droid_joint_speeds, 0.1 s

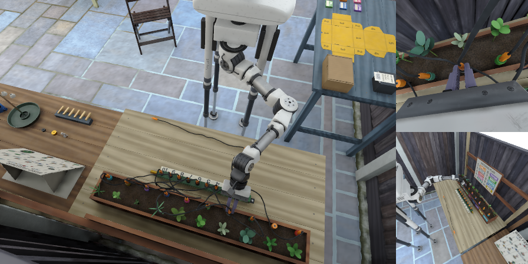R joints -62 83 84 90 -64 -60 -30, 918 165 155, 65 -1 -76, -2 -100 0, 12. Torso joints 653. Base. Camera 1146 114 1151, -48 -16 -86, -29 96 -2

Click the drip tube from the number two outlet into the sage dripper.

[0.01, 0.00, 0.00, -0.01, 0.00, 0.00, 0.00, 0.80, 0.000, 0.000, 0.000, 0.00]
